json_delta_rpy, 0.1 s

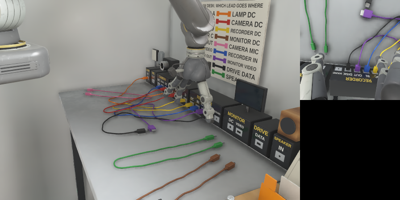R 552 -286 939, 1 1 -100, 21 98 1, 152, tips 0 -92 176, 30 125 157, 0 91 178, -30 125 157. Base. Camera -112 -824 1267, 62 71 -34, 75 -66 0

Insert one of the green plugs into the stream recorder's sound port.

{"arm": {"position": {"x": -0.9, "y": -3.2, "z": -0.1}, "rotation": {"roll": 0.2, "pitch": 0.2, "yaw": 0.2}, "grip": 0.94, "thumb": {"thumb_x": 0.0, "thumb_y": 6.1, "thumb_z": 0.3}, "middle": {"middle_x": 0.0, "middle_y": -6.0, "middle_z": 0.3}}}
